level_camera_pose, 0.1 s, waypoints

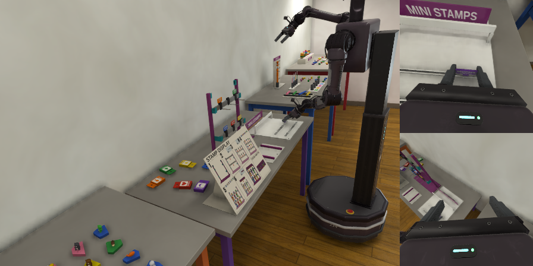R 600 219 2197, -74 66 -7, -13 -4 99, 110. L 564 763 1899, -64 64 43, 56 0 83, 48. Base. Camera 800, -4 39 92, 99 11 0
R650555799426566493487496599110 L641691725436564543556500583048 B500500500

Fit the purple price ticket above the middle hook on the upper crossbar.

R650555799426567492487497599110 L638683725436564543556500583048
